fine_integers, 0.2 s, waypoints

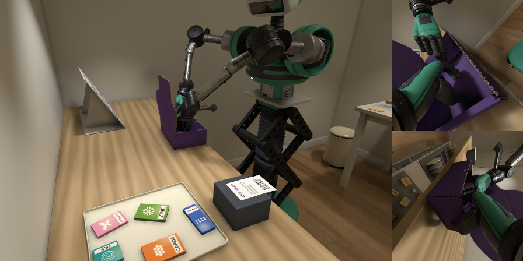R 472 -159 46, 66 6 -74, 1 100 9, 36, tips 14 22 124, 23 76 125, 6 69 125, -10 41 63, -21 40 57. L 475 -24 19, 13 -3 -99, 16 99 0, 42, tips 15 -18 124, 23 -75 126, 6 -75 125, -10 -40 66, -22 -39 59. Base. Camera 857 893 475, -40 -83 -39, -90 43 1
47213,-15919,4624,509,24130,994,3572,1417,2177,12388,2343,7557,12532,610,6940,12465,-1003,4116,6299,-2098,3999,5676,47535,-2376,1903,2426,29990,-218,4169,1491,-1821,12383,2334,-7463,12566,607,-7517,12495,-960,-4009,6569,-2160,-3937,5942,0,0,0

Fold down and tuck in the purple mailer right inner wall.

47703,-16302,4000,817,23689,-65,1201,1585,3470,12111,2327,6676,12375,610,6363,12313,-992,4116,6240,-2089,3998,5639,47447,-2279,1048,2497,29892,-71,4394,1520,-1836,12381,2430,-8034,12654,605,-7506,12490,-961,-4013,6583,-2148,-3901,5906,31,-16,-1
